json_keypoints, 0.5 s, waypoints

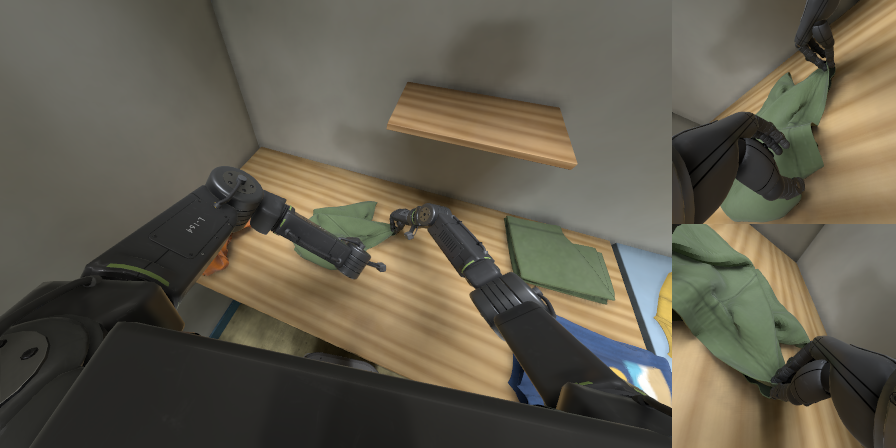R 611 -120 53, -1 0 -100, 72 69 0, 0, tips 12 32 106, 19 42 106, 4 46 105, -11 38 102, -24 40 92. L 460 14 81, 0 0 -100, -99 -11 0, 39, tips 12 -13 104, 17 -65 105, 3 -65 105, -11 -66 102, -23 -67 92. Base. Head 10 55. Camera 126 12 743, 56 10 -82, 18 -98 0
{"right": {"points": [612.1, -120.6, 172.8, 604.3, -127.4, 52.9, 618.7, -113.5, 52.8], "thumb": [12.4, 32.0, 105.7], "index": [19.2, 42.0, 105.5], "middle": [4.4, 46.0, 105.2], "ring": [-10.7, 38.5, 102.0], "little": [-23.5, 39.9, 91.9]}, "left": {"points": [459.2, 13.4, 201.2, 430.3, 10.6, 81.1, 489.0, 17.1, 81.4], "thumb": [12.4, -13.4, 104.4], "index": [17.4, -65.2, 105.3], "middle": [3.4, -64.9, 105.2], "ring": [-10.7, -65.9, 102.4], "little": [-22.8, -67.2, 91.6]}, "base": [0.0, 0.0, 0.000], "head": [0.176, 0.962]}

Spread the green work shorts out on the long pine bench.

{"right": {"points": [612.2, -120.7, 172.8, 604.4, -127.6, 52.8, 618.7, -113.7, 52.8], "thumb": [16.2, 63.6, 90.1], "index": [15.0, 24.5, 96.6], "middle": [4.3, 37.7, 101.1], "ring": [-10.6, 38.7, 101.8], "little": [-23.5, 39.8, 91.9]}, "left": {"points": [476.0, 2.3, 162.6, 447.6, -0.5, 42.5, 505.2, 5.9, 42.8], "thumb": [12.3, -13.2, 104.4], "index": [17.4, -64.6, 105.3], "middle": [3.4, -64.3, 105.2], "ring": [-10.7, -65.2, 102.4], "little": [-22.8, -66.6, 91.7]}, "base": [-0.1, -0.1, 0.000], "head": [0.176, 0.960]}
